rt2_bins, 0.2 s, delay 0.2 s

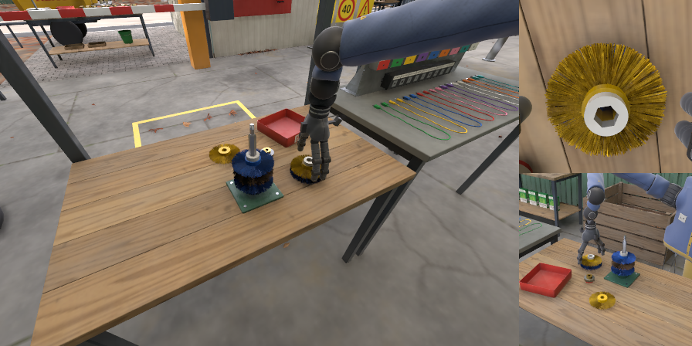R 713 -205 60, 0 0 -100, -98 -19 0, 142, tips 0 -83 177, 15 81 178, -15 82 178. Camera 140 -8 535, 73 -2 -68, -4 -100 0

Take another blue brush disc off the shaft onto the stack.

0 116 158 154 143 132 128 20 128 128 128 128 128 128 128 128 128
